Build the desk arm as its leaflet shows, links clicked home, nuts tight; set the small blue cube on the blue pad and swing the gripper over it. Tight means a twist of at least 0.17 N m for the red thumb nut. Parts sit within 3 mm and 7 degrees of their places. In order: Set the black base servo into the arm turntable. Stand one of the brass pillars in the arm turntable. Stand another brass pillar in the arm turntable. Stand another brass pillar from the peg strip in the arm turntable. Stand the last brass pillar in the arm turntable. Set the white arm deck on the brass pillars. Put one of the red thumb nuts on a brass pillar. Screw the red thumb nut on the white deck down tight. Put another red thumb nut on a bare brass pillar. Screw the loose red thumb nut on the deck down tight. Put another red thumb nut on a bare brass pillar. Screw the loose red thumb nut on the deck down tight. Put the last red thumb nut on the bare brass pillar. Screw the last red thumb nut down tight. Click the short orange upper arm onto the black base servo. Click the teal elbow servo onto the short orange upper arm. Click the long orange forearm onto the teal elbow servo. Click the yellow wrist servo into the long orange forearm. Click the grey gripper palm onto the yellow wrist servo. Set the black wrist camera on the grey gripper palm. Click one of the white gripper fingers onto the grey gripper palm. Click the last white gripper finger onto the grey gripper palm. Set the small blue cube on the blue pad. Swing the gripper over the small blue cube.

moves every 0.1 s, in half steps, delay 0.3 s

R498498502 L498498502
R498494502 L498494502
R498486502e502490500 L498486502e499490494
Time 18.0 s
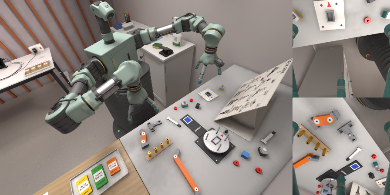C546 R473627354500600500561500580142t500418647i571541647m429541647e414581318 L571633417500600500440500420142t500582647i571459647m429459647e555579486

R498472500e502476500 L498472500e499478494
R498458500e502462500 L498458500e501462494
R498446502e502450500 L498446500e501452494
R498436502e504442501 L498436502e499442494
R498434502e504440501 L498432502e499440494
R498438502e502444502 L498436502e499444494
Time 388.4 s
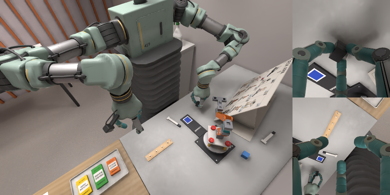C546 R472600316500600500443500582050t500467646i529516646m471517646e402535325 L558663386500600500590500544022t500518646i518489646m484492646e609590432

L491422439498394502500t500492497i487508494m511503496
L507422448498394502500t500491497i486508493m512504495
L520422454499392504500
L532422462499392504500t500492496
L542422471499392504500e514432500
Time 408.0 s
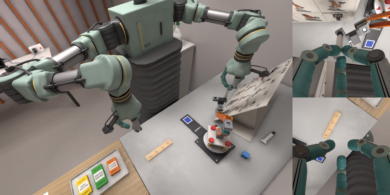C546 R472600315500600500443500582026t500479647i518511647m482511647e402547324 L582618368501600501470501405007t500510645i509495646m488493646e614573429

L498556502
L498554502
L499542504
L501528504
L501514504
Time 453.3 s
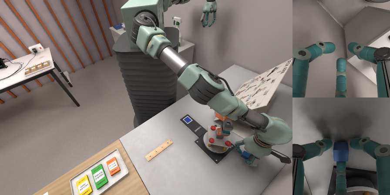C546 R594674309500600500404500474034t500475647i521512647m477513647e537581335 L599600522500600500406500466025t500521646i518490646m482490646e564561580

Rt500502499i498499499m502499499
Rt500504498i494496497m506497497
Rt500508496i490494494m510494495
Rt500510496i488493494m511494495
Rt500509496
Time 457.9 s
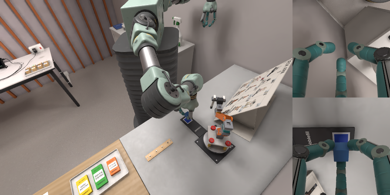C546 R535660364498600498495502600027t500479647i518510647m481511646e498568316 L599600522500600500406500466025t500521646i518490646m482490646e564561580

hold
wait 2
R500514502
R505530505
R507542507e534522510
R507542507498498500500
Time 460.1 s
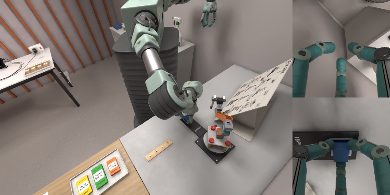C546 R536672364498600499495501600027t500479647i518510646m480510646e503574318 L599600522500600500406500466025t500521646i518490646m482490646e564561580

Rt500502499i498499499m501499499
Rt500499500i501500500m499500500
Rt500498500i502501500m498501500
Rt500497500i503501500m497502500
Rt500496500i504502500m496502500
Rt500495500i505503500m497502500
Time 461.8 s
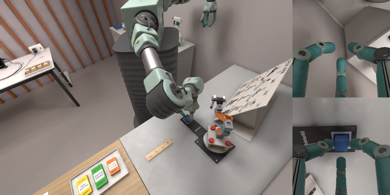C546 R538660365499600499497501600023t500482647i517510647m482510647e501569316 L599600522500600500406500466025t500521646i518490646m482490646e564561580

R570362518500522500500t500503499i497498499m502499499e552450507
R586378516500534500500t500504498i494497497m505497497e567458515
R608402512500546500500t500501500i499500500m501500500e585464522
R630442510500558500500t500503499i497498499m504498499
R641478506500566498500t500505498i494497497m506496497
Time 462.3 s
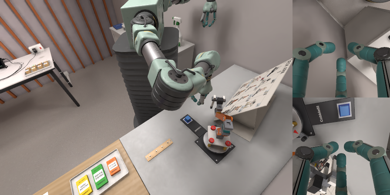C546 R552632368499600499513501599011t500487645i511506645m488507645e508558316 L599600522500600500406500466025t500521646i518490646m482490646e564561580

R636506499500568498500t500498501i502501501m499500501
R620522489502568498500
R593526486502556498500i505503503
R564520485499544496500m498501502
R535512490499526496500
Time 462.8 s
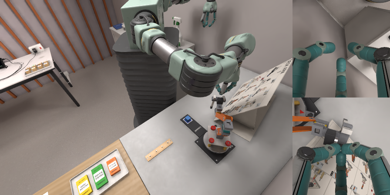C546 R581626370498600500557501582008t500487646i510506645m490506645e528558324 L599600522500600500406500466025t500521646i518490646m482490646e564561580

hold
hold
hold
hold
R496518501
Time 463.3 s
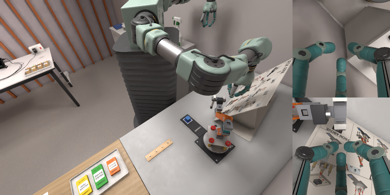C546 R590629368500600500572500569012t500486646i512507646m488507647e533561327 L599600522500600500406500466025t500521646i518490646m482490646e564561580

R494538501498498500500
R490552504498496500500
R487550504
R477534510500490500500
R462516517500482500500
R441502524500466500500
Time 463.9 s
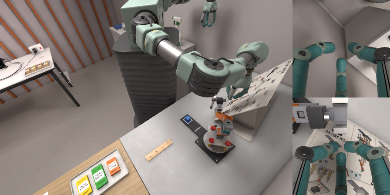C546 R589636368500600500571500570012t500486646i512507646m488507647e533565328 L599600522500600500406500466025t500521646i518490646m482490646e564561580

R422498530500456500500e473488482
R409498528500448500500
R405498525500444500500
R405498514500444500500t500499501
R404498506500444500500
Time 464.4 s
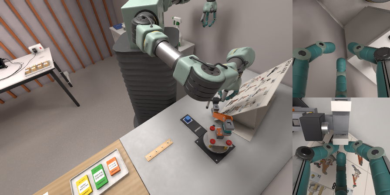C546 R579639372500600499555501583012t500487646i512507646m488507647e528564325 L599600522500600500406500466025t500521646i518490646m482490646e564561580

R404498498500446502500
R410500493500448502500
R425498491500458502500
R441498490500468502500t500499500i500499500
R456498491500476500500
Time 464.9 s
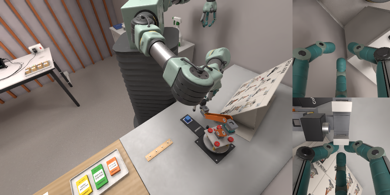C546 R558639374500600499516501599012t500486647i512508646m488507647e516563319 L599600522500600500406500466025t500521646i518490646m482490646e564561580

R466498492500480500500t500499500
R477498494
hold
R496498499500498500500
hold
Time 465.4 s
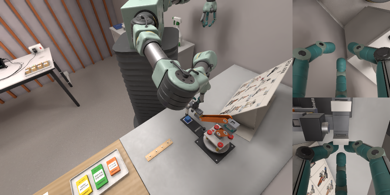C546 R547639372500600499494501600012t500486647i512507647m488507647e508562317 L599600522500600500406500466025t500521646i518490646m482490646e564561580

hold
R507484507
R516470511
R528448520
R535432524t500496500i504502500m496502500e547470512
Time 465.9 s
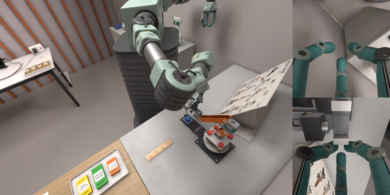C546 R547639372500600499492501600012t500486647i512507647m488507647e508561317 L599600522500600500406500466025t500521646i518490646m482490646e564561580

R542416531t500488500i511507500m489506500e558458516
R547406535t500483500i516509500m484509500
R549402534i513508500
R544408533
R537422528
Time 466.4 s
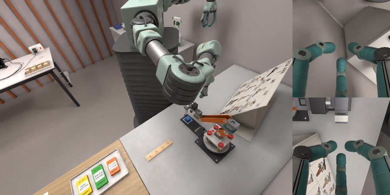C546 R554627377500600499492501600027t500478647i518510646m482510647e517555319 L599600522500600500406500466025t500521646i518490646m482490646e564561580

R528442522t500499500
R514464512
hold
hold
hold
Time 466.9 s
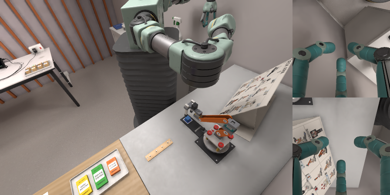C546 R563610383500600499492501600050t500467647i529517646m471516647e526547323 L599600522500600500406500466025t500521646i518490646m482490646e564561580

hold
hold
hold
hold
hold
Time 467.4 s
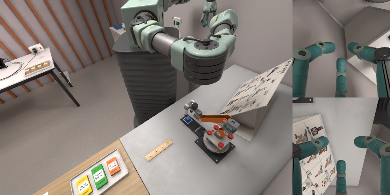C546 R563609383500600499492501600050t500467647i529517646m471516647e526547323 L599600522500600500406500466025t500521646i518490646m482490646e564561580

hold
hold
hold
R498498500
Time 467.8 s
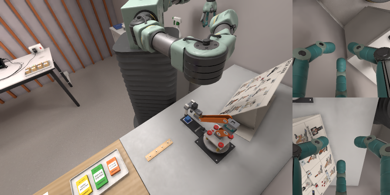C546 R563609383500600499492501600050t500467647i529517646m471516647e526547323 L599600522500600500406500466025t500521646i518490646m482490646e564561580

done
